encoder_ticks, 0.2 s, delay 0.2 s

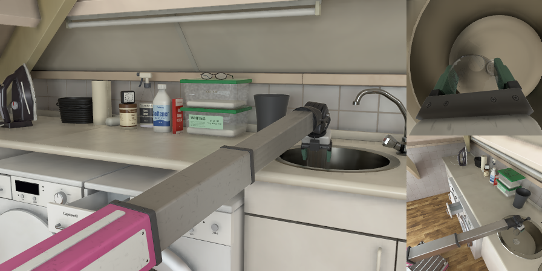R joints 42 99 336 377 6 -73 -14, 932 -870 954, 40 -22 -89, -48 -88 1, 73. Camera -503 -307 1281, 98 -10 -17, -10 -99 0
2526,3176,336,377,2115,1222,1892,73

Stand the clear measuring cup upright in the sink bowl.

2526,3161,334,375,2116,1237,1890,67
